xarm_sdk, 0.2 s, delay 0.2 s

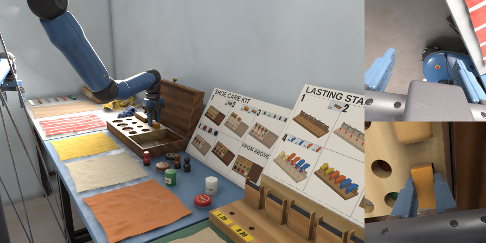R 579 -371 65, -1 0 -100, 69 -73 0, 29. L 518 339 139, 0 0 -100, 0 -100 0, 94. Base. Camera -808 -805 548, 93 20 -31, 21 -98 0
right.set_servo_cartesian([578.5, -371.5, 65.3, -180.0, 0.4, 43.5])
right.set_gripper_position(264)
left.set_servo_cartesian([518.2, 338.9, 138.9, -180.0, 0.0, 0.0])
left.set_gripper_position(850)
base.move(0.0, 0.0, 0.0)

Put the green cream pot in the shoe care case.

right.set_servo_cartesian([579.3, -370.4, 65.5, -179.9, 0.2, 43.6])
right.set_gripper_position(399)
left.set_servo_cartesian([518.5, 339.2, 138.4, -180.0, 0.0, 0.0])
base.move(-0.1, 0.0, 0.0)
